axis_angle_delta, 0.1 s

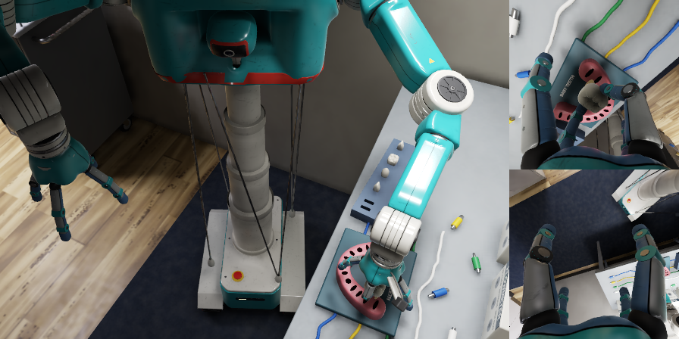R 556 -219 405, 0 0 -100, 0 100 0, 126, tips 0 -73 123, 72 0 123, 0 72 123, -72 0 123. L 553 312 112, 0 0 -100, 84 -55 -1, 29, tips 0 20 122, 76 0 122, 0 -22 122, -77 0 121. Base. Camera 982 114 988, -64 -6 -76, -5 100 -3

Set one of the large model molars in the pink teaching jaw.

right position: -0.1 0.0 0.0; middle: 0.0 0.0 0.0
left position: 0.3 0.0 -1.1; rotation: 0.16 -0.97 -0.17 0.5; gripper: 1.4; thumb: 0.0 -1.1 -0.5; index: 0.0 0.0 0.0; middle: 0.0 1.5 -0.7; ring: 0.1 0.0 0.0
base: 0.0 0.0 0.0
